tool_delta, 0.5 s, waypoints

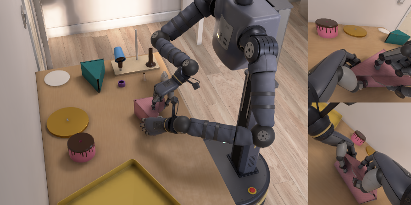R 23 1226 1349, -23 97 -11, -88 -26 -40, 17, tips 17 28 123, 15 77 125, 6 43 69, -9 40 62, -22 40 56. L -15 1268 1304, -11 65 75, 99 0 14, 37, tips 15 -17 125, 21 -71 126, 4 -67 125, -13 -62 121, -28 -65 109. Base. Camera 2167, 0 66 75, 100 0 0

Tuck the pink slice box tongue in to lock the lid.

R500498506487500500535t499477501i500521499m500500504r500500503l501499502 L500500500499500501485t500479496i500514497m500506498r500500500l500499500 B500500500
